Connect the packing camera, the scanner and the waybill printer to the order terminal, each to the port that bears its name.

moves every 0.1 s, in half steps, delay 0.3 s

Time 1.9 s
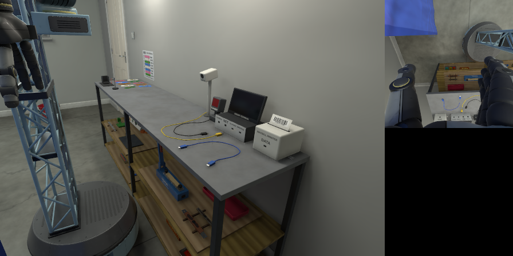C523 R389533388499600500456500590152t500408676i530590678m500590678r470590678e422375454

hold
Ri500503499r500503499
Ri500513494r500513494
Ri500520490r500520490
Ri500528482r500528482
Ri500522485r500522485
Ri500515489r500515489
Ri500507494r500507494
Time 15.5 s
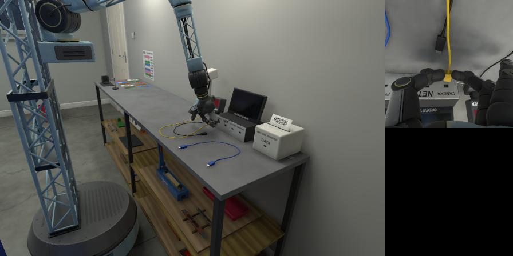C523 R525609527526593524443494582012t500480657i530620661m500515660r470607671e468436517

Ri500505495r500507494
Ri500505495r500508494
Rr500509493
Rr500510491
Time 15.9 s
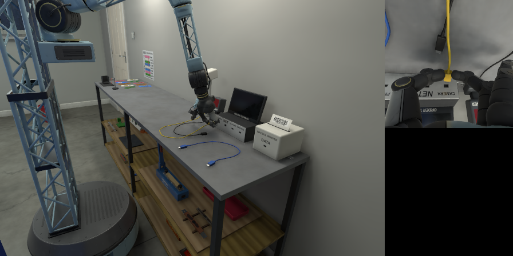C523 R525609527526593524443494582012t500480657i530620661m500515660r470611668e468436517

Rr500506494
Rr500505495
hold
hold
hold
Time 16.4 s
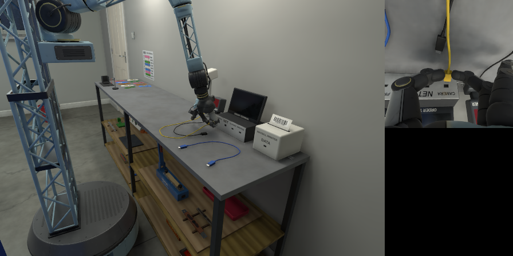C523 R525609527526593524443494582012t500480657i530620661m500515660r470622660e468436517

R509498505497500498500
R518498513495500497500
R519498515497498498500
R516500512
R513500505
R510500506
R508500507
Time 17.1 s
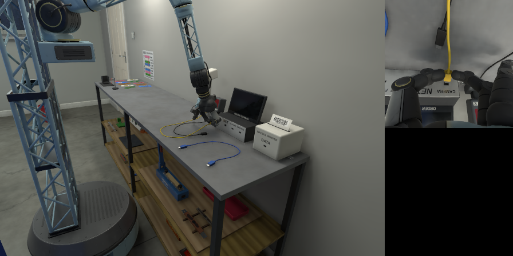C523 R528609529527594522442497582012t500480657i530620661m500515660r470622660e468436520

R506500506
R507500504
R507500504
R508500507
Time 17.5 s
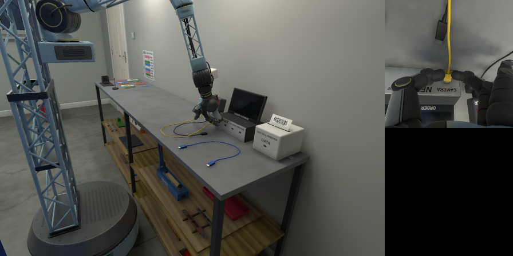C523 R530609530527594522442497582012t500480657i530620661m500515660r470622660e469437522

R509500508
R510500506
R510500506
R512500507
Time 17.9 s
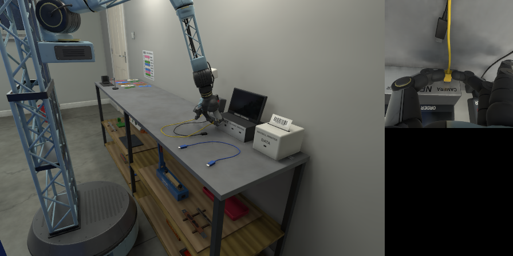C523 R531609531527594522442497582012t500480657i530620661m500515660r470622660e469438523

R511500509
R513500510
R515500511
hold
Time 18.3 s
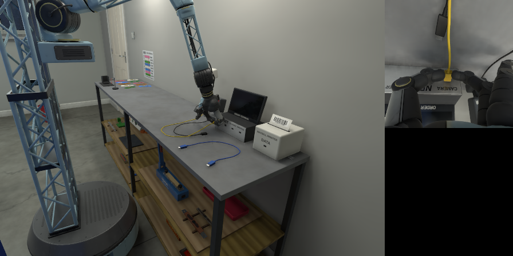C523 R532609531527594522442497582012t500480657i530620661m500515659r470622660e469438523

R512502511
hold
hold
hold
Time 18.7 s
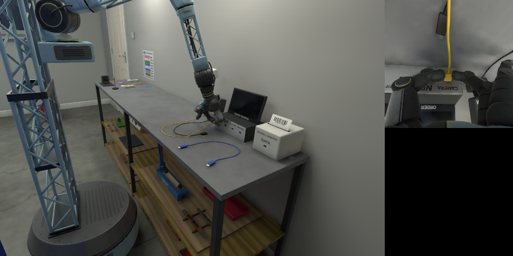C523 R533609531527594522442497582012t500480656i530620661m500516659r470622660e469439524

R502498504
R497496501
hold
R500498500
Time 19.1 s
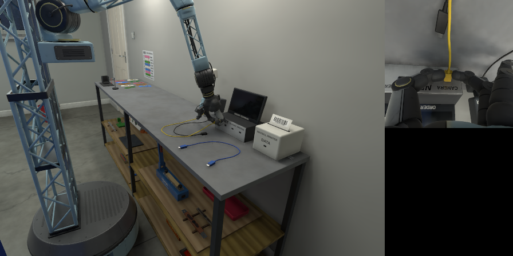C523 R533610532527594522442497582012t500480657i530620661m500516659r470622660e469439524

hold
hold
hold
Rt500503499i500503498m500495498r500503498
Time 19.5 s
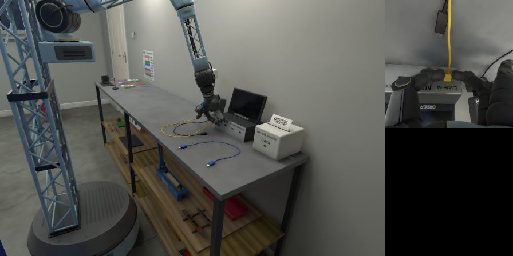C523 R533609532527594522442497582012t500480657i530620661m500516660r470622660e469438524

Rt500499500i500501500m500499500r500501500
Rm500501500
Ri500499501r500499501
Rt500499499m500501499
hold
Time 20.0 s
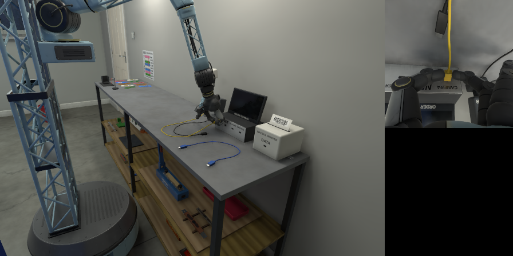C523 R533609532527594522442497582015t500478658i530620661m500517660r470622659e469438524

Rt500495500m500505499
Rt500494501i500503498m500508500r500501499
R498500499i500504497m500507500r500502498
Rt500498501i500504496m500503501
hold
Rr500504497
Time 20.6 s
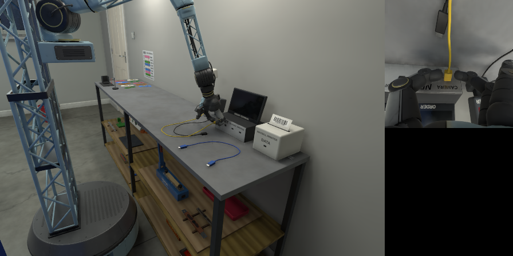C523 R533609532527594522442497582027t500473658i530621660m500524660r470622660e469438524

hold
Ri500501499
R498492499r500501499
R495478497
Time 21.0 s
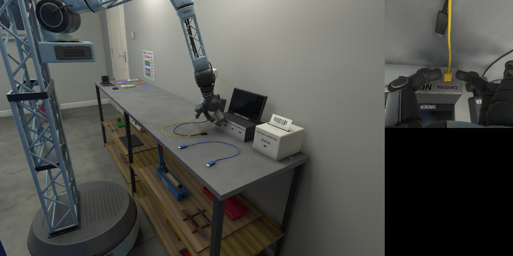C523 R533609532527594522442497582028t500473658i530624657m500524660r470624658e469438524

R484462491
R466450478500502500500
R457452455500506500500e475444463
R452468426503512502500e480458442
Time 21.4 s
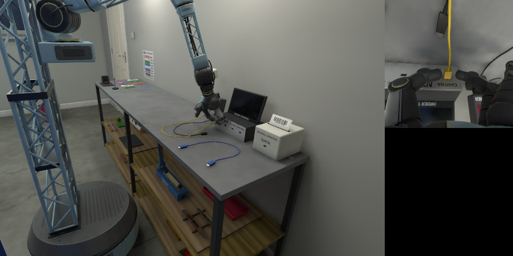C523 R532606531527594522442497582028t500473658i530624657m500524660r470625657e468436524

R456490408505518503500e488480433
R463508403505520503500e496498435
R471524414505520503500e502516444
R476540429503516502500
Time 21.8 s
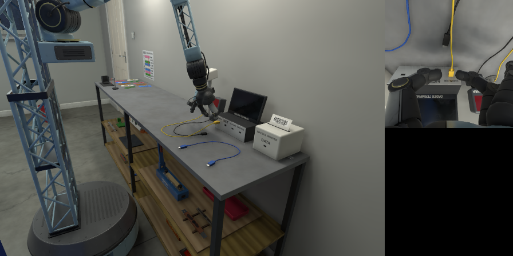C523 R523598520528593522448496585028t500473658i530625657m500524660r470625657e463426517

R481548450502512501500
R489542471
R494530487500502500500
hold
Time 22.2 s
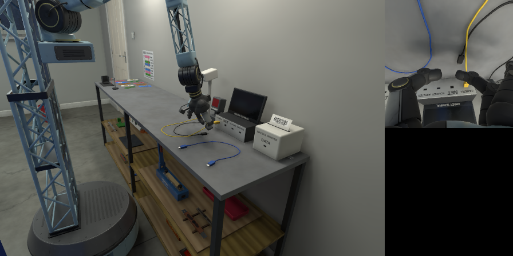C523 R516605502530593521460492591028t500473658i530625657m500524660r470625657e464430503

hold
hold
R500500500
hold
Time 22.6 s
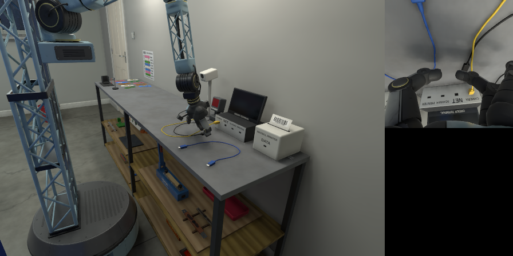C523 R516609500530593521461492592028t500473658i530625657m500524660r470625657e466434502

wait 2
R505516503
R509532508500498500500
R508538518500496500500
R504532530500496500500
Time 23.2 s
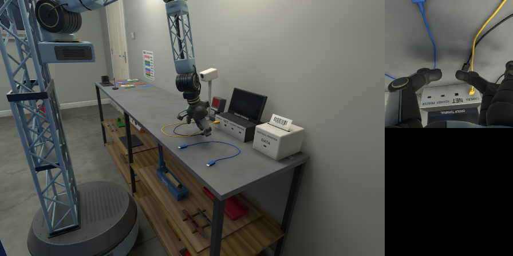C523 R516609500530593521461492592028t500473658i530625657m500524660r470625657e466434502

R495518541
R488508546
R483504546
R483506541
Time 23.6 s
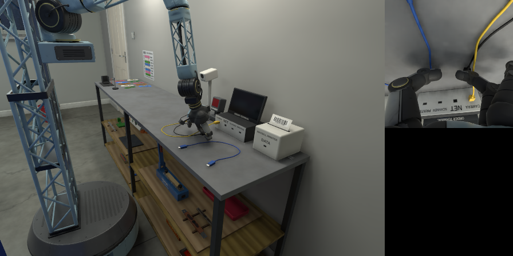C523 R517616505529593521459492591028t500473658i530625657m500524660r470625657e469441506

R489512528
R493516517
R498512508
Rm500501500
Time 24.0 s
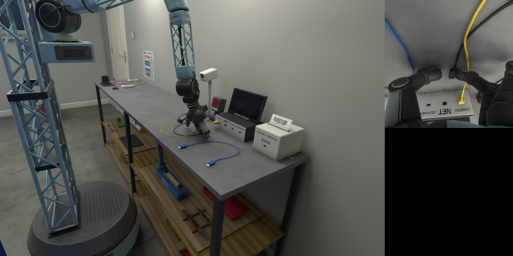C523 R514617514530593521459492591027t500473658i530625657m500523659r470625657e470441514

hold
hold
hold
R500502504500498500500
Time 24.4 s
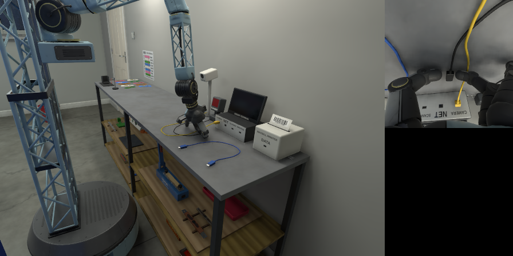C523 R514619515530593521459493591027t500473657i530625657m500524660r470625657e470442516

R499500509502496501500
R499502509502494501500
R501504505
R500506504t500500501
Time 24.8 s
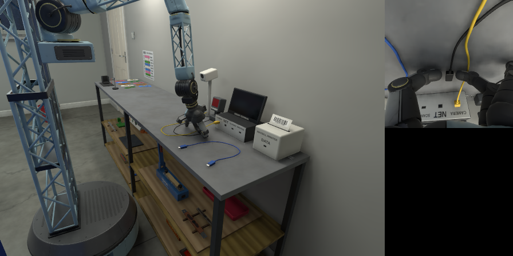C523 R514619515530593521458493591028t500473657i530625657m500525660r470625657e470442516

hold
hold
hold
hold
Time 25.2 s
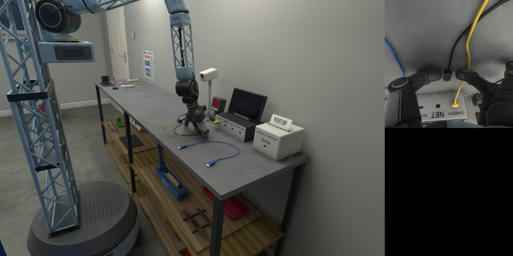C523 R514619516529593521456493590028t500473657i530625657m500525660r470625657e470442516

Rt500503501m500496500
Rt500504501m500495500
Rm500495500
Rt500503501m500495500
Rt500503501m500495500
Rm500495500
Rt500503501m500495500
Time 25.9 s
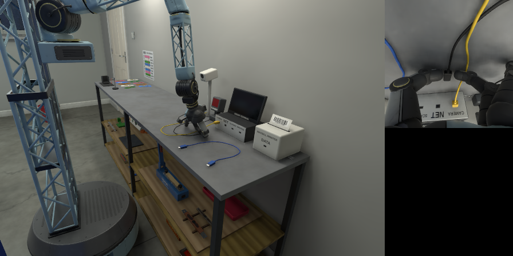C523 R514619516529593521456493590020t500477657i530625657m500520660r470625657e470442516

Rt500501500i500500501m500496498
Rt500507497i500495504m500486493r500494505
Rt500513493i500493506m500478486r500493506
R499496502t500515492i500493506m500476485r500493506
R502484501i500492506r500492506
